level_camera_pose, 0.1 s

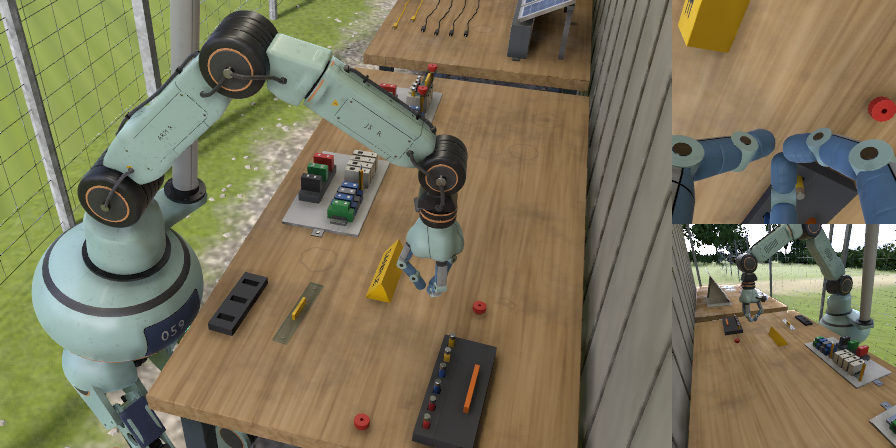R 166 852 948, 0 100 1, 95 0 -32, 5, tips 0 -16 142, 7 4 141, -7 4 141. Base. Camera 935, 0 60 80, 100 0 0
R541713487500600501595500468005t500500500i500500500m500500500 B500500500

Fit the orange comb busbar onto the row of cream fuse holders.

R546714472500600500595500468029t500492504i512508506m487508506
